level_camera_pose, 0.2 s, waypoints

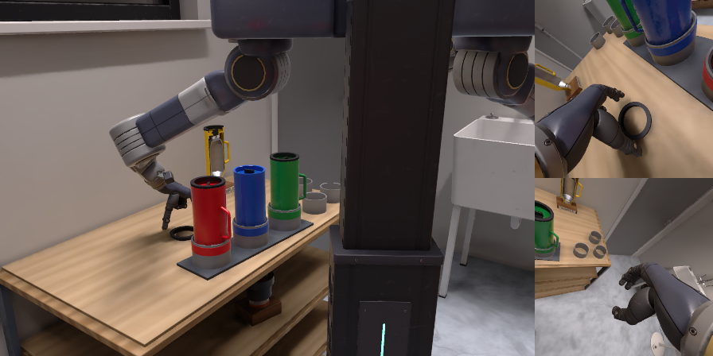R 398 254 1282, 0 100 0, -22 0 98, 43, tips 15 17 124, 24 76 125, 6 76 125, -10 40 66, -22 39 59. L -255 556 1304, -1 100 -3, -75 -2 -67, 96, tips 15 12 123, 24 -106 124, 6 -106 125, -10 -40 66, -22 -39 59. Base. Camera 615, 0 31 95, 100 1 0
R600563571500600500478500598043t500500500i500500500m500500500r500500500l500500500 L436639576499600497425498433096t500500500i500500500m500500500r500500500l500500500 B500500500

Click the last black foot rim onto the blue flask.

R600563571500600500478500598044l501500500 L437643576r500500499
